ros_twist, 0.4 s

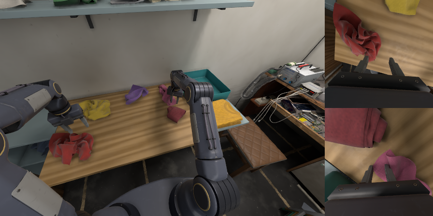R 650 -291 793, 0 0 -100, 58 82 0, 33. L 467 276 940, 0 0 -100, 25 -97 0, 60. Base. Camera 49 -22 1422, 65 -19 -73, -28 -96 0

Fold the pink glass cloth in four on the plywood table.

right_twist: {linear: {x: -0.002, y: -0.001, z: -0.002}, angular: {x: 0.00, y: 0.00, z: 0.00}}
right_gripper: {position: 0.027}
left_twist: {linear: {x: 0.000, y: 0.000, z: 0.000}, angular: {x: 0.00, y: 0.00, z: 0.00}}
left_gripper: {position: 0.060}
cmd_vel: {linear: {x: 0.000, y: 0.000}, angular: {z: 0.000}}
